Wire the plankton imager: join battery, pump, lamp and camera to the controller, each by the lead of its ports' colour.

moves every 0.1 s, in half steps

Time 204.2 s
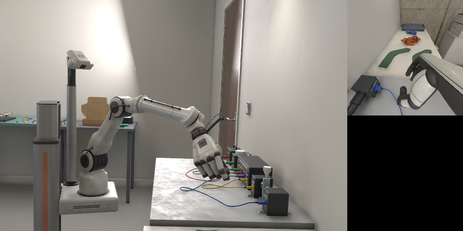C506 R558590581555583496487503401025t523534654i523599657m509562605r486557594l470555585e439534678

hold
hold
hold
hold
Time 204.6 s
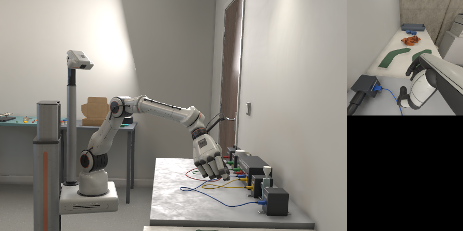C506 R558590581555583496487503401025t523534654i523599657m509562605r486557594l470555585e440534678

hold
hold
hold
hold
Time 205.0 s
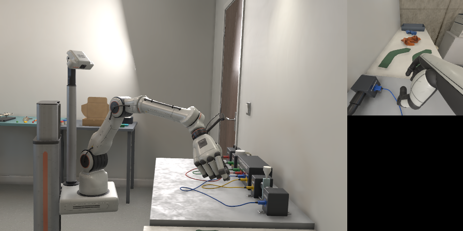C506 R558590581555583496487503401025t523534654i523599657m509562605r486557594l470555585e440534678

done
